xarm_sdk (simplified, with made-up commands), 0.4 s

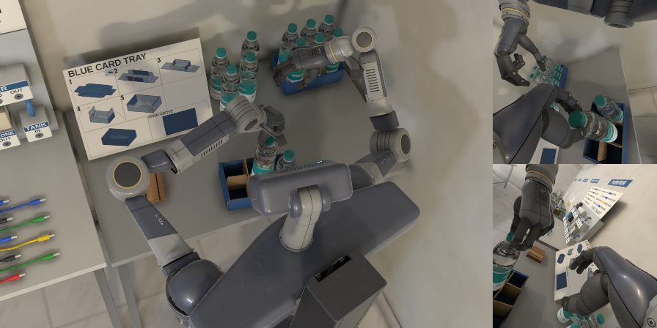R 459 -351 353, 19 32 -93, 47 80 37, 52, tips 15 13 124, 24 80 125, 7 81 125, -10 40 66, -21 40 59. L 366 -215 302, 0 0 -100, -24 97 0, 23, tips 14 -24 124, 24 -62 126, 7 -61 125, -10 -43 56, -22 -42 51. Base. Camera -308 469 1635, 40 -37 -84, -59 -80 7
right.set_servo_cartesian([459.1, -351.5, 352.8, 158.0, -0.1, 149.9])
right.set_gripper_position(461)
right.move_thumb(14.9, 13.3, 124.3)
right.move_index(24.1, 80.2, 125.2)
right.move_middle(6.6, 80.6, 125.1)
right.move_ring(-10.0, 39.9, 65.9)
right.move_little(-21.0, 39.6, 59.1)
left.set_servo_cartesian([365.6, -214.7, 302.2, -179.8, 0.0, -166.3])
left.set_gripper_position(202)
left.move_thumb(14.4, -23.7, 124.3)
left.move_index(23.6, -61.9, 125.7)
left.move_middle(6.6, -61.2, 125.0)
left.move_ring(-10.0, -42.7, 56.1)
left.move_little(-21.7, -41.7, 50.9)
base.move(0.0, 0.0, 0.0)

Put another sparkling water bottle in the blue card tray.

right.set_servo_cartesian([458.9, -351.4, 352.9, 158.1, 0.0, 149.9])
right.set_gripper_position(464)
right.move_thumb(14.8, 13.7, 124.3)
right.move_index(24.1, 80.0, 125.2)
right.move_middle(6.6, 80.4, 125.3)
right.move_ring(-10.1, 40.4, 65.6)
right.move_little(-21.1, 39.6, 58.8)
left.set_servo_cartesian([364.0, -215.5, 297.5, -179.8, -0.1, -166.3])
left.set_gripper_position(73)
left.move_thumb(16.5, -44.4, 118.4)
left.move_index(21.5, -49.7, 121.6)
left.move_middle(6.2, -53.3, 121.3)
left.move_ring(-10.5, -42.2, 56.5)
left.move_little(-21.0, -40.8, 51.7)
base.move(-0.1, 0.0, 0.0)
